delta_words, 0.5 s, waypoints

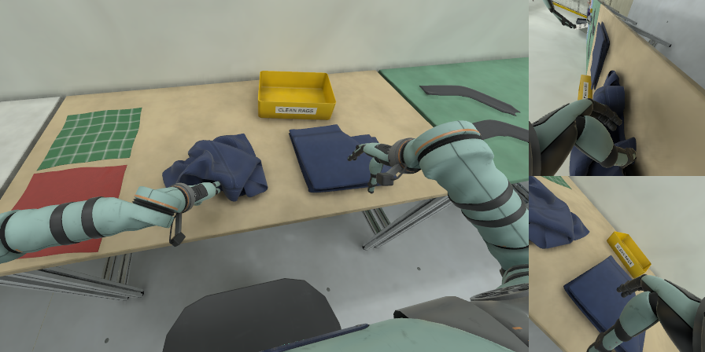R 247 393 296, 0 100 0, -20 0 98, 81, tips 13 -10 103, 18 89 104, 3 90 105. L -160 498 287, -29 87 41, -82 0 -57, 41, tips 13 -12 104, 18 -66 105, 3 -66 105. Base. Head -12 49. Camera 533, 2 81 58, 100 -2 0

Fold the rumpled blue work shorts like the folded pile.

R right 1 tipaway 0 L left 14 down 10 away 20 tipaway 0 open 1t500500500i500500500m500500500 B500499500
